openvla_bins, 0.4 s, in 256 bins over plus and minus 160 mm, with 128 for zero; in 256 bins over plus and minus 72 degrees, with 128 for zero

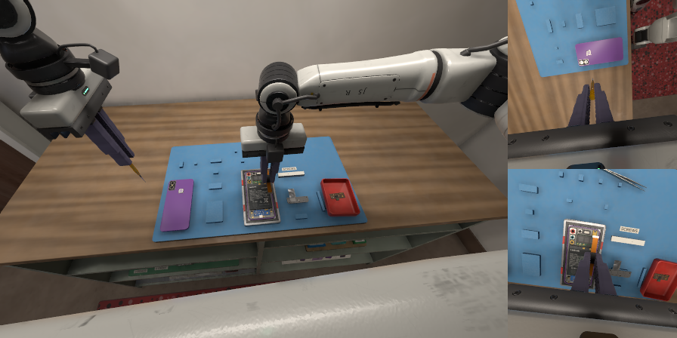R 38 21 517, 0 57 82, 100 -8 5, 10. L -275 -26 410, 0 58 81, 9 81 -58, 10. Base. Head -8 54. Camera 506, 0 -58 -81

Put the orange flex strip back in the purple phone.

122 137 118 128 128 128 0 128 128 128 128 128 128 0 128 128 128 128 128
